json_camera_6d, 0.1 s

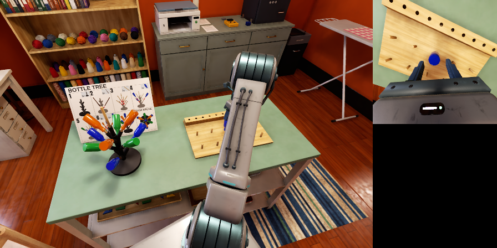R 230 -46 967, -11 60 79, 75 -47 46, 56. Base. Head -28 46. Camera 788, 0 -70 -71
{"arm": {"position": [0.230, -0.046, 0.967], "rotation": [-0.653, -0.644, 0.398, 0.749, -0.473, 0.465], "gripper": 0.056}, "base": [0.000, 0.000, 0.000], "head": [-0.493, 0.802]}

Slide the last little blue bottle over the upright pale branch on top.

{"arm": {"position": [0.227, -0.040, 0.976], "rotation": [-0.653, -0.643, 0.399, 0.749, -0.473, 0.465], "gripper": 0.056}, "base": [0.000, 0.000, 0.000], "head": [-0.492, 0.802]}
